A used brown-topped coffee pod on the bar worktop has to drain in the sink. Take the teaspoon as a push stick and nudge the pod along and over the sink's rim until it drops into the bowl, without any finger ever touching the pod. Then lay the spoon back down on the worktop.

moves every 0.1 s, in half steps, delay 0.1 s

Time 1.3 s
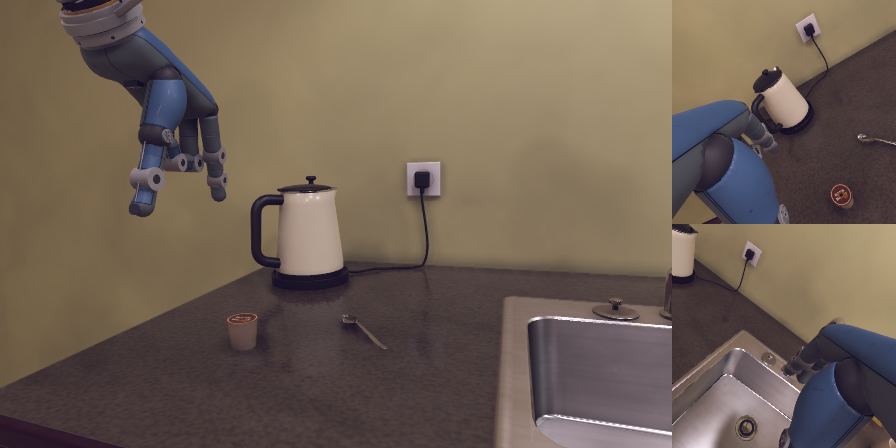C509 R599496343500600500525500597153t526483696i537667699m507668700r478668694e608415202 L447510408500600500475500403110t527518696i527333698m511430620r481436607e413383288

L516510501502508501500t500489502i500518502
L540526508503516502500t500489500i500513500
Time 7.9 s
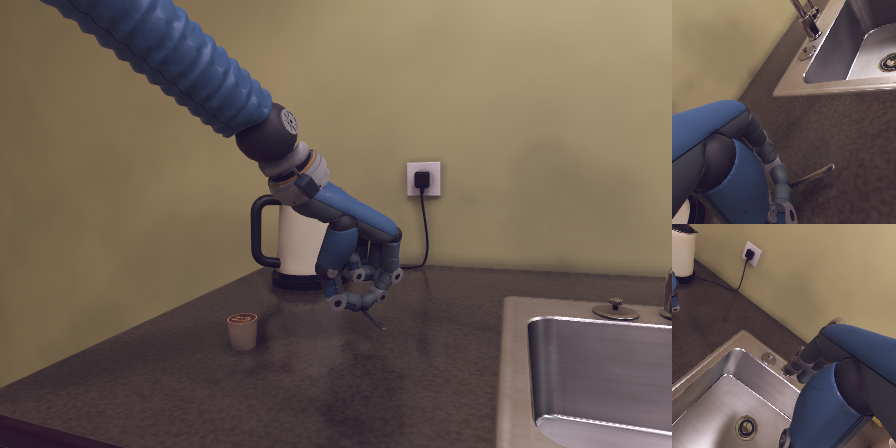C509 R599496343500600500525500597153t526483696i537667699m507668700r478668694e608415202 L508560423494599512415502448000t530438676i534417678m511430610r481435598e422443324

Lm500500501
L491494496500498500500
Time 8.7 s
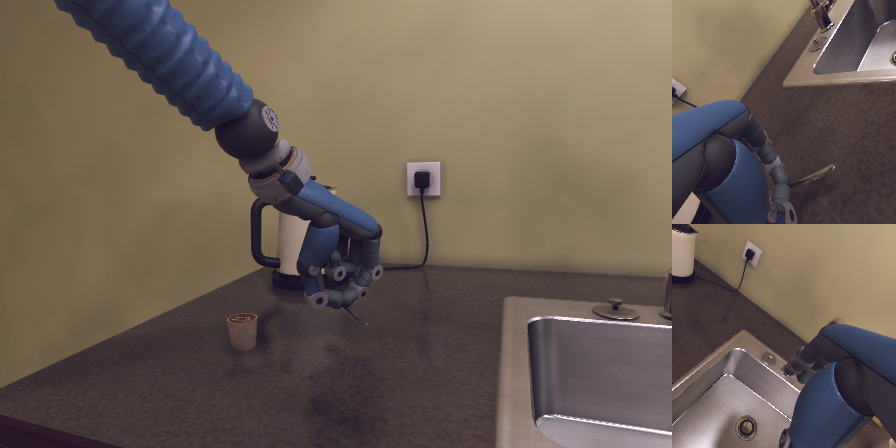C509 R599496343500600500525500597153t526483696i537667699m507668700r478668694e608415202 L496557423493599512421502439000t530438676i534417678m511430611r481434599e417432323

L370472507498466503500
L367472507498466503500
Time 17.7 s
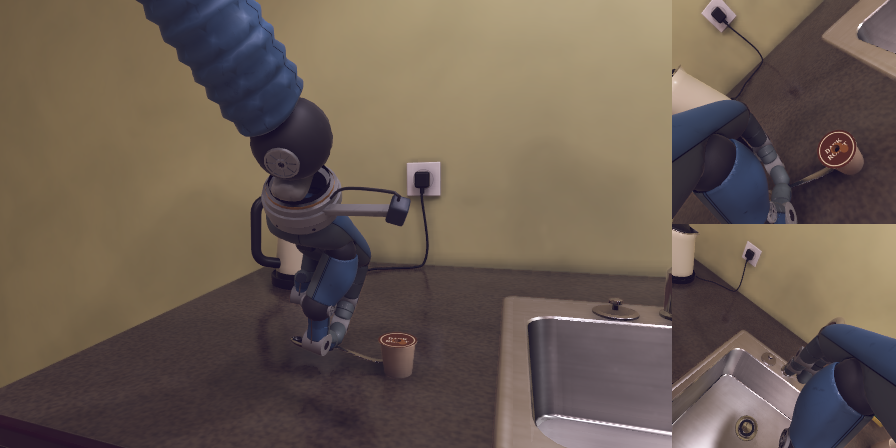C509 R599496343500600500525500597153t526483696i537667699m507668700r478668694e608415202 L496564398483598505469500405000t530437676i534417678m511430611r481434599e438422304

L507498497e490524522
L518498498e485530529
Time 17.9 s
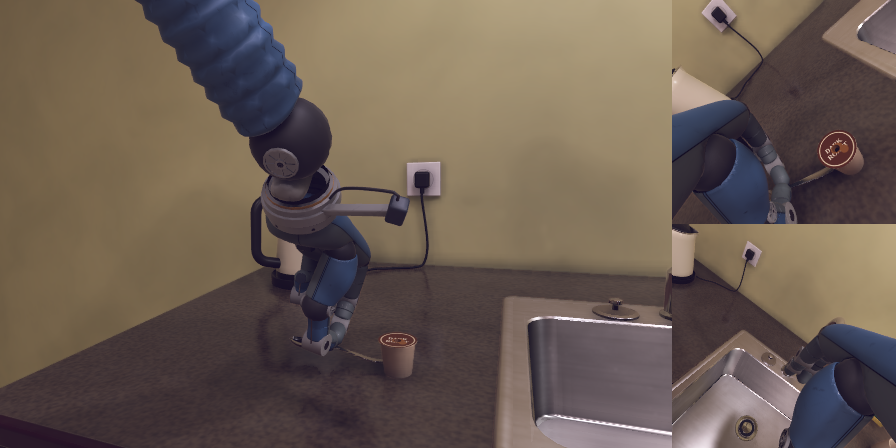C509 R599496343500600500525500597153t526483696i537667699m507668700r478668694e608415202 L496564398484598505469500405000t530437676i534417678m511430611r481434599e438422304

L533498491e485536533
L538498482500502500500e488538533
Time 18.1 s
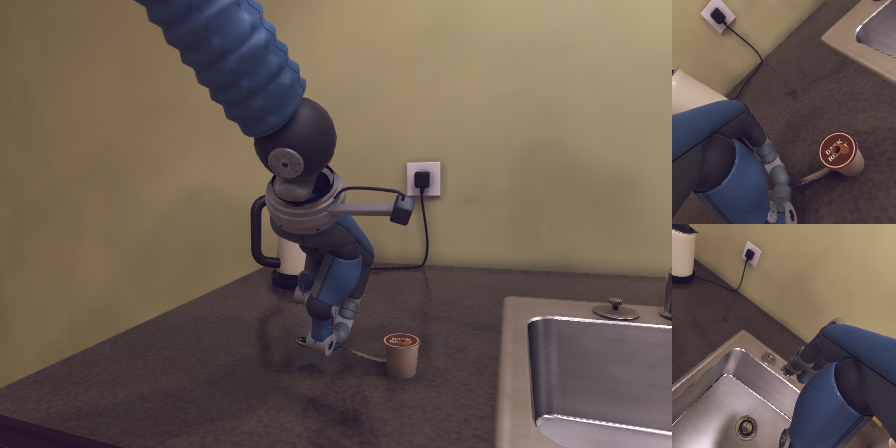C509 R599496343500600500525500597153t526483696i537667699m507668700r478668694e608415202 L498564398484599505469500405000t530437676i534417678m511430611r481434599e438423305

L546498475e490538529
L548496472e491540528
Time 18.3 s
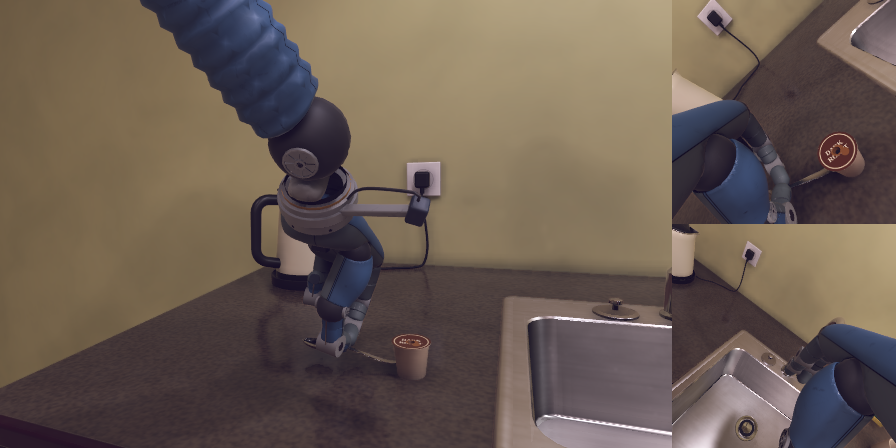C509 R599496343500600500525500597153t526483696i537667699m507668700r478668694e608415202 L501565397483598505469500405000t530437676i534417678m511430611r481434599e437424307

L548498472499500497500e494544527
L548496472e494546527
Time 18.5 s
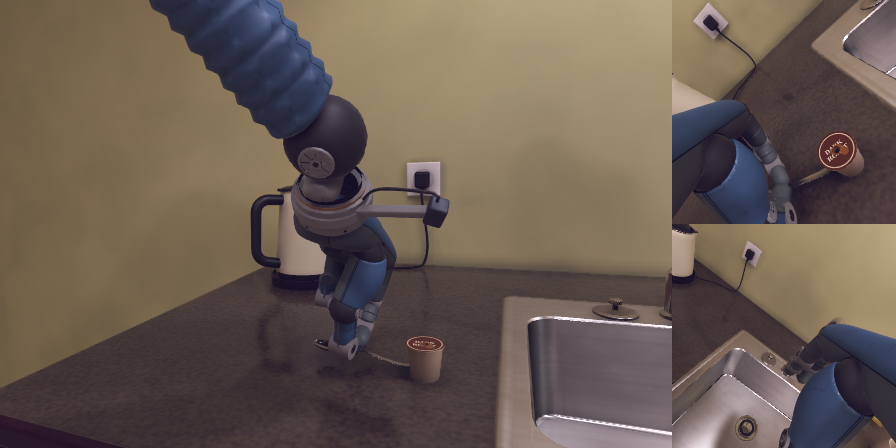C509 R599496343500600500525500597153t526483696i537667699m507668700r478668694e608415202 L507565394483598505469500405000t530437676i534417678m511430611r481434599e436427309

L548498472e497550527
L546496471e498550525
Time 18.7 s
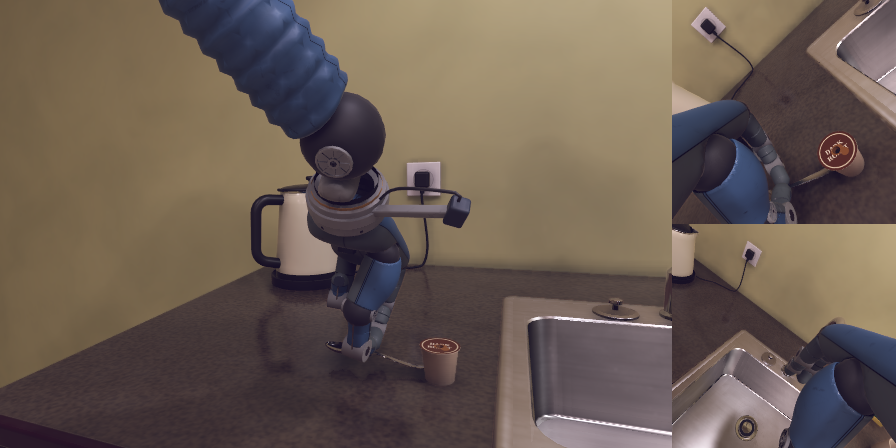C509 R599496343500600500525500597153t526483696i537667699m507668700r478668694e608415202 L511565392484599505469500405000t530437676i534417678m511430611r481434599e435429310

L541496475e499550523
L531496480e502544518
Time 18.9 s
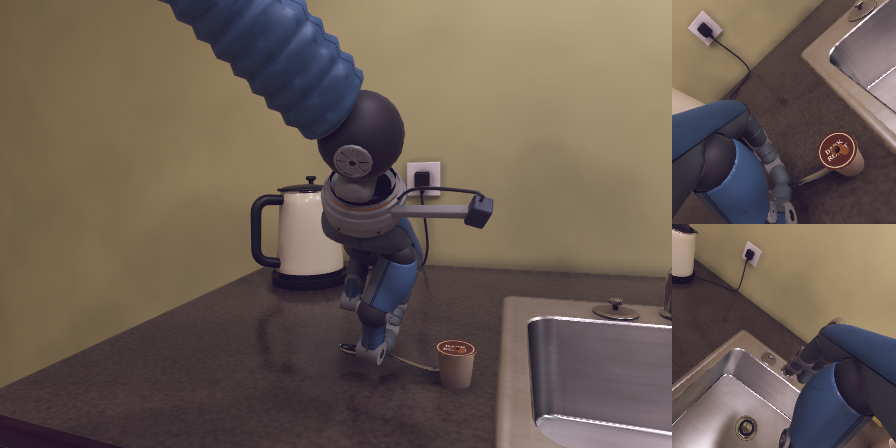C509 R599496343500600500525500597153t526483696i537667699m507668700r478668694e608415202 L514565390484599505469500405000t530437676i534417678m511430611r481434599e435430311

L519496486e502538516
hold
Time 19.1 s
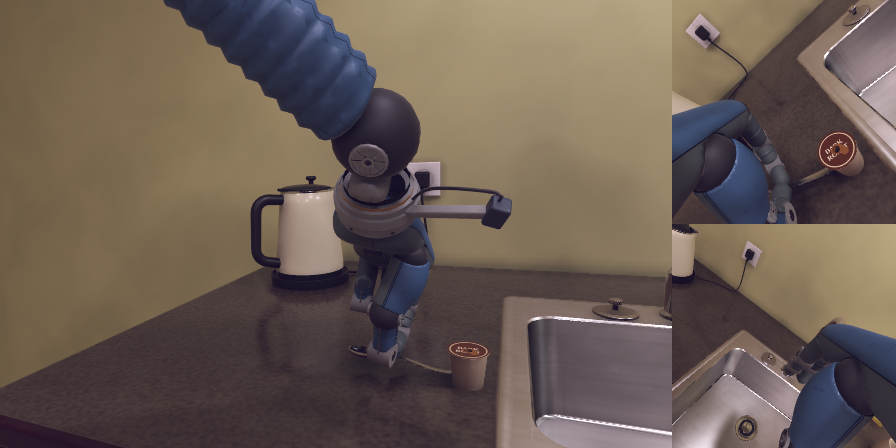C509 R599496343500600500525500597153t526483696i537667699m507668700r478668694e608415202 L517564389484599505469500405000t530437676i534417678m511430611r481434599e435432312

hold
hold
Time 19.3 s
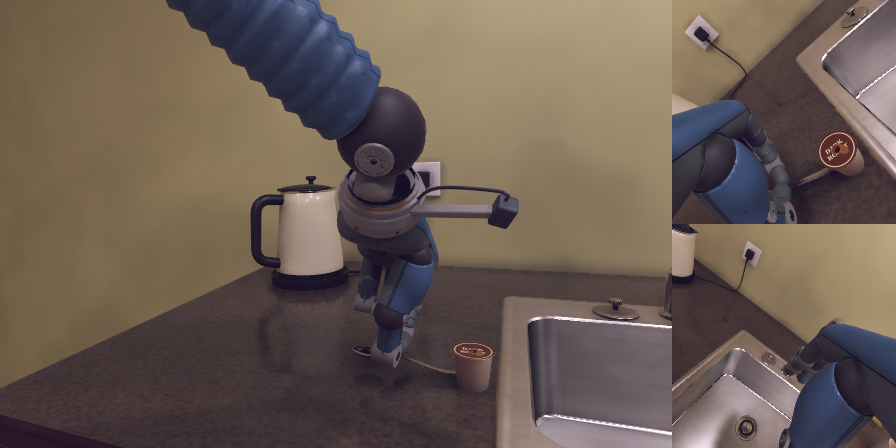C509 R599496343500600500525500597153t526483696i537667699m507668700r478668694e608415202 L517565388484599505469500405000t530437676i534417678m511430611r481434599e435433313

hold
hold
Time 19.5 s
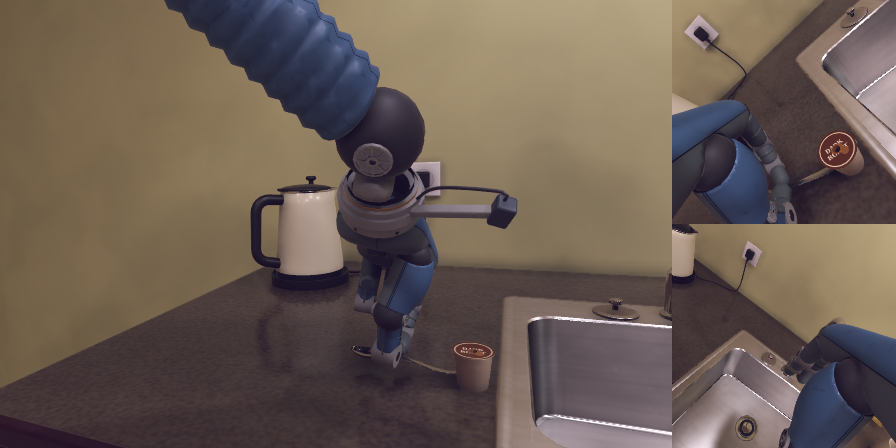C509 R599496343500600500525500597153t526483696i537667699m507668700r478668694e608415202 L517565388484599505469500405000t530437676i534417678m511430611r481434599e435433313

hold
L497496498
L496496499
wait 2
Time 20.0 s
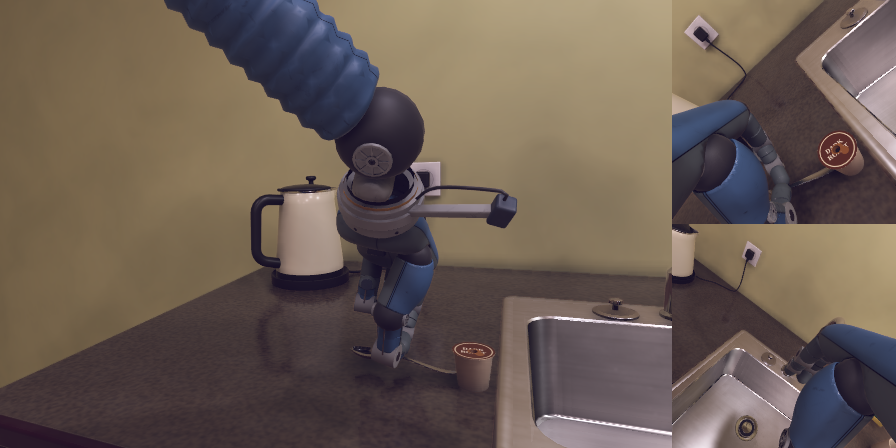C509 R599496343500600500525500597153t526483696i537667699m507668700r478668694e608415202 L517565389484599505469500405000t530437676i534417678m511430611r481434599e434433313

hold
hold
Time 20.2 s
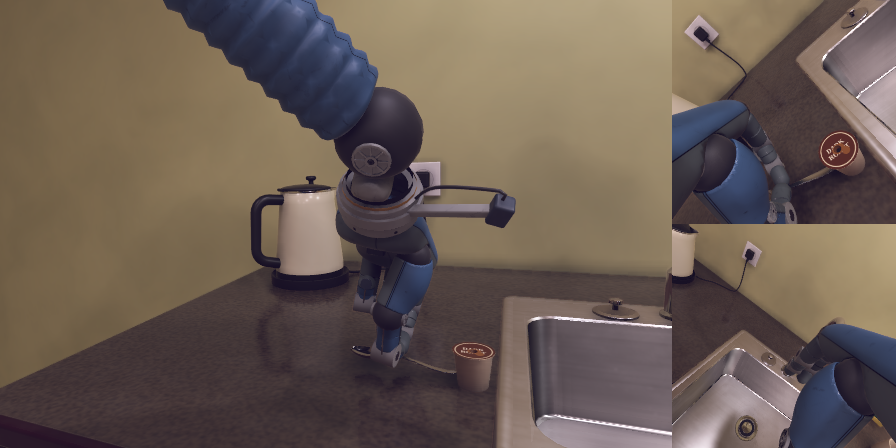C509 R599496343500600500525500597153t526483696i537667699m507668700r478668694e608415202 L517565389484599505469500405000t530437676i534417678m511430611r481434599e434433313

L501492491500498500500e506524506
L507488486501496498500e502524508
L514480483e498528513
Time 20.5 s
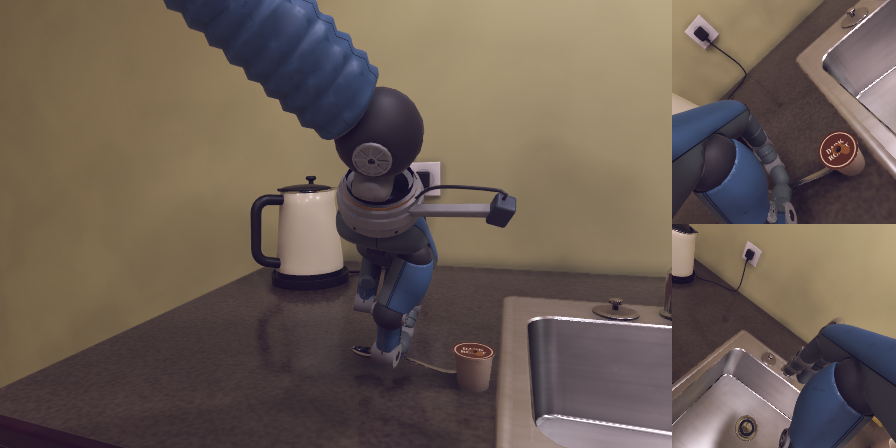C509 R599496343500600500525500597153t526483696i537667699m507668700r478668694e608415202 L518564388484599505469500405000t530437676i534417678m511430611r481434599e434433313

L516472484e492530519
L518468488e490536522
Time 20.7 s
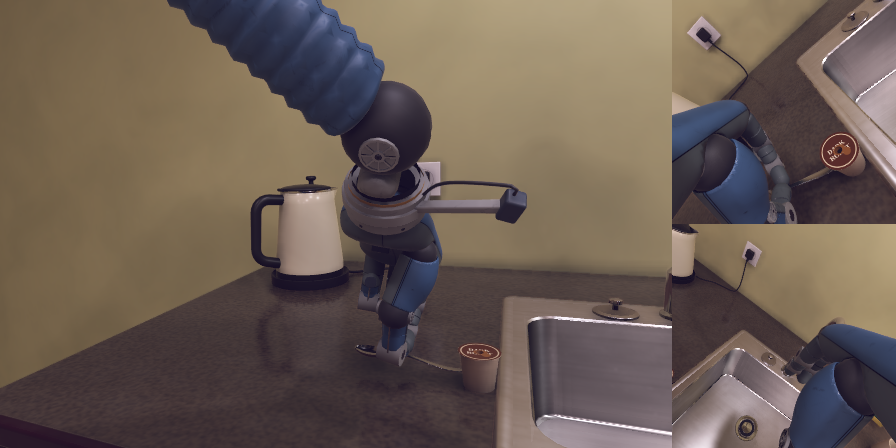C509 R599496343500600500525500597153t526483696i537667699m507668700r478668694e608415202 L519562387485599505471501404000t530437676i534417678m511430611r481434599e433433314

L519468489e489540524
L525474488e497546519
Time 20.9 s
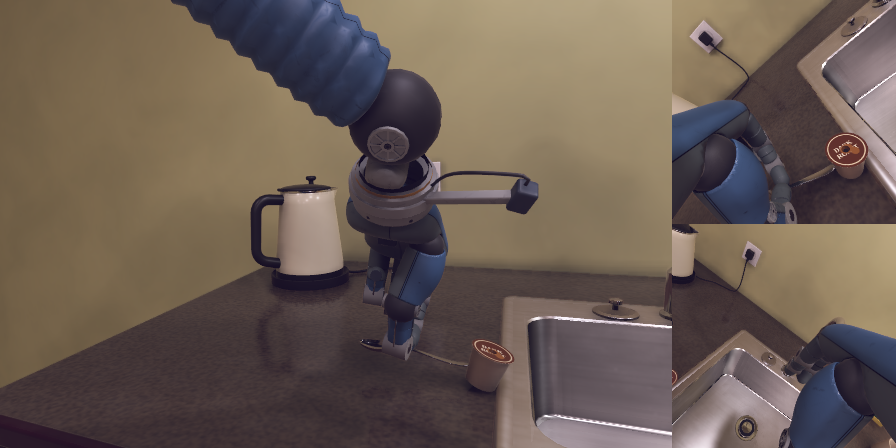C509 R599496343500600500525500597153t526483696i537667699m507668700r478668694e608415202 L521560386485599506471501404000t530437676i534417678m511430611r481434599e433433315

L526480486e508546513
L526484486
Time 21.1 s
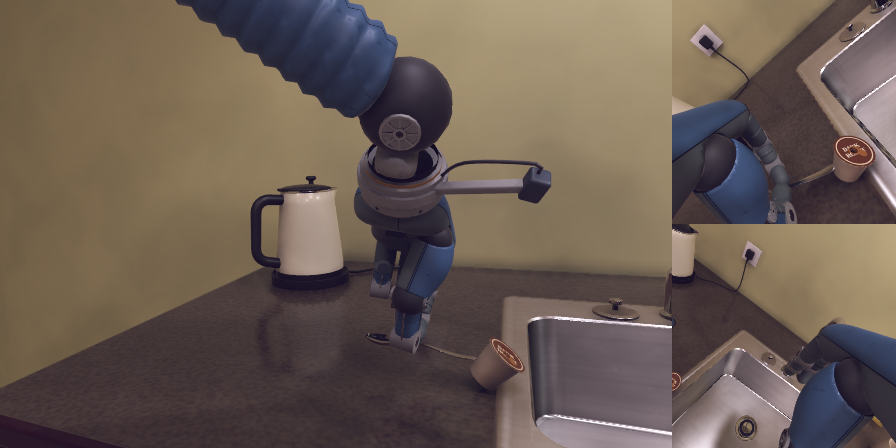C509 R599496343500600500525500597153t526483696i537667699m507668700r478668694e608415202 L524558385485599505471500404000t530437676i534417678m511430611r481434599e431436317

L522488488
L514490490
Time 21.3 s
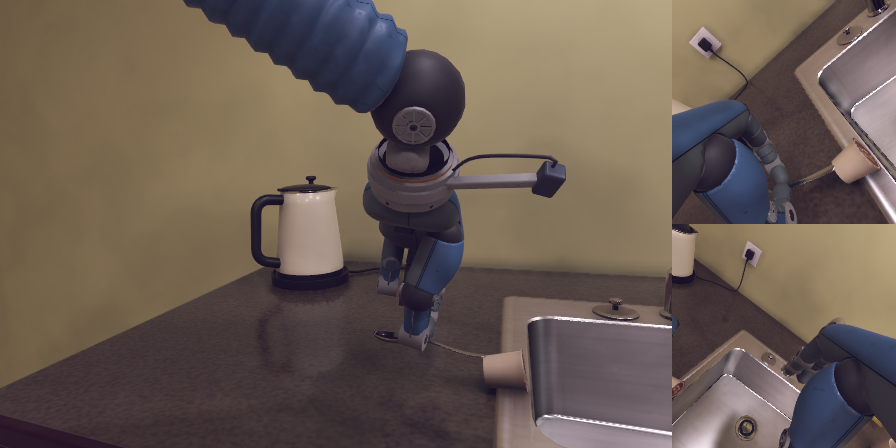C509 R599496343500600500525500597153t526483696i537667699m507668700r478668694e608415202 L525557384485599505471500404000t530437676i534417678m511430611r481434599e432437317

L504494493500500500500
hold
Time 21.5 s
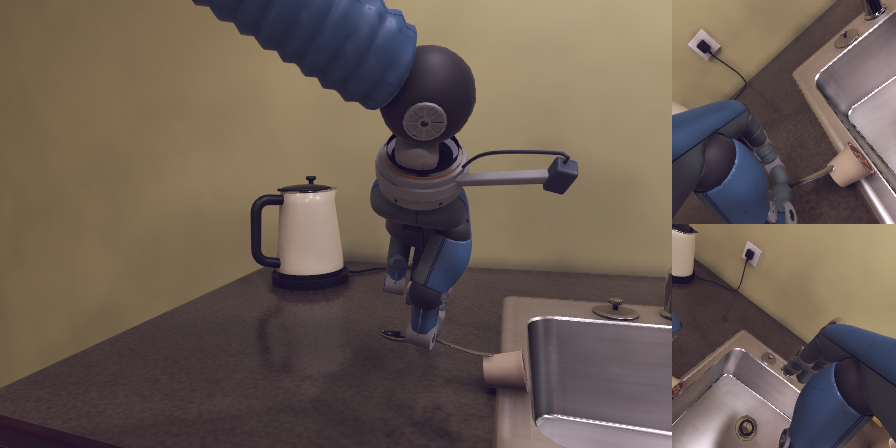C509 R599496343500600500525500597153t526483696i537667699m507668700r478668694e608415202 L527557384484599505471500404000t530437676i534417678m511430611r481434599e433437316

hold
hold
L497498498
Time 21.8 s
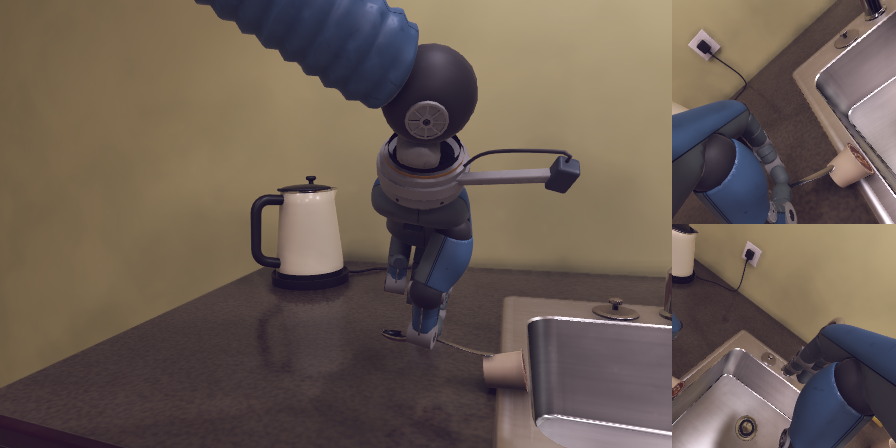C509 R599496343500600500525500597153t526483696i537667699m507668700r478668694e608415202 L527557384484599505471500404000t530437676i534417678m511430611r481434599e433437316

hold
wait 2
L496498499
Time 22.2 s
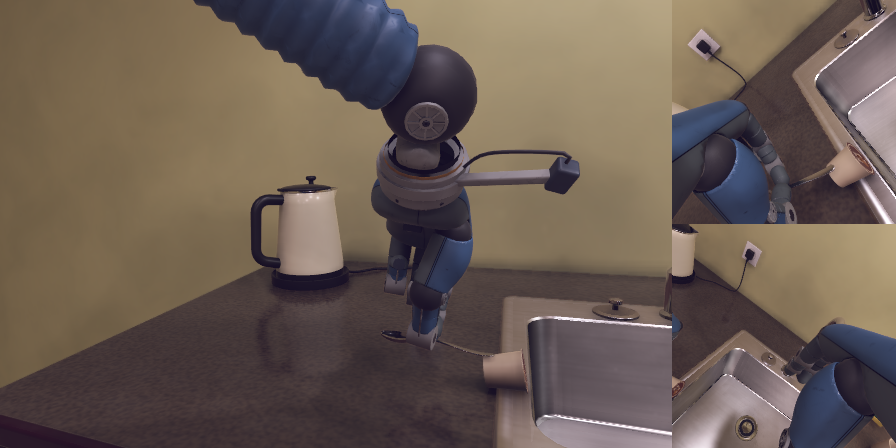C509 R599496343500600500525500597153t526483696i537667699m507668700r478668694e608415202 L527557384484599505471500404000t530437676i534417678m511430611r481434599e433437316

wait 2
L487496501
L478498504
